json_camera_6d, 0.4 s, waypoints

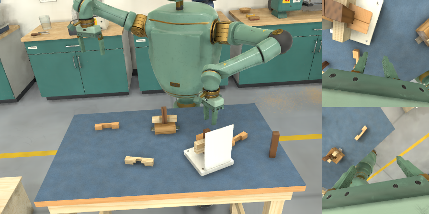R -326 -269 1312, 6 86 51, -88 -20 44, 110. L 213 54 1185, 7 86 51, -49 -42 76, 40. Base. Camera 785, -6 -86 -51
{"right": {"position": [-0.326, -0.269, 1.312], "rotation": [-0.476, 0.475, -0.740, -0.877, -0.196, 0.438], "gripper": 0.110}, "left": {"position": [0.213, 0.054, 1.185], "rotation": [-0.868, 0.302, -0.394, -0.492, -0.418, 0.763], "gripper": 0.040}, "base": [0.000, 0.000, 0.000]}

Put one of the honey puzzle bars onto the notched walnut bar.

{"right": {"position": [-0.326, -0.268, 1.312], "rotation": [-0.476, 0.475, -0.740, -0.877, -0.198, 0.438], "gripper": 0.110}, "left": {"position": [0.301, 0.127, 1.185], "rotation": [-0.810, 0.346, -0.473, -0.582, -0.373, 0.723], "gripper": 0.040}, "base": [0.000, 0.000, 0.000]}
